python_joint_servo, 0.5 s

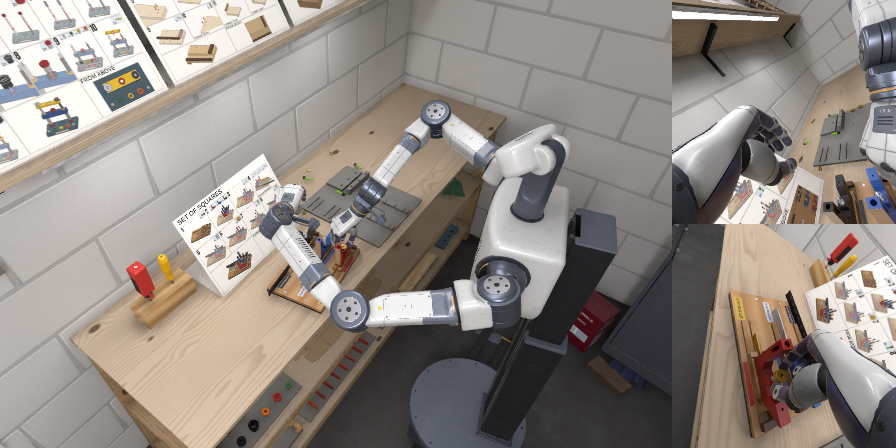R joints 103 33 -120 105 68 -33 43, 550 -47 92, 0 0 -100, 71 70 0, 9, tips 15 30 124, 15 64 125, 7 44 74, -10 40 66, -22 39 60. L joints 75 20 -57 59 120 -58 -59, 684 -19 264, 10 -57 -82, -14 80 -58, 18, tips 15 -31 124, 21 -64 125, 4 -63 125, -12 -64 122, -27 -66 110. Torso joints 727. Base. Camera 172 970 1253, 26 -67 -70, -93 -36 -1
right.servo_j([1.789, 0.569, -2.100, 1.835, 1.180, -0.580, 0.748])
right.gripper.move(0.009)
right.move_thumb(0.015, 0.030, 0.124)
right.move_index(0.015, 0.064, 0.125)
right.move_middle(0.007, 0.044, 0.074)
right.move_ring(-0.010, 0.040, 0.066)
right.move_little(-0.022, 0.039, 0.060)
left.servo_j([1.303, 0.344, -0.998, 1.023, 2.096, -1.010, -1.034])
left.gripper.move(0.018)
left.move_thumb(0.015, -0.031, 0.124)
left.move_index(0.021, -0.064, 0.125)
left.move_middle(0.004, -0.063, 0.125)
left.move_ring(-0.012, -0.064, 0.122)
left.move_little(-0.027, -0.066, 0.110)
torso.move(0.727)
base.move(0.000, 0.000, 0.000)

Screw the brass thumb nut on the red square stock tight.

right.servo_j([1.691, 0.442, -1.954, 1.884, 0.891, -1.215, 1.678])
right.gripper.move(0.000)
right.move_thumb(0.016, 0.036, 0.122)
right.move_index(0.016, 0.057, 0.123)
right.move_middle(0.007, 0.044, 0.071)
right.move_ring(-0.010, 0.040, 0.063)
right.move_little(-0.021, 0.039, 0.057)
left.servo_j([1.304, 0.345, -0.997, 1.022, 2.098, -1.012, -1.035])
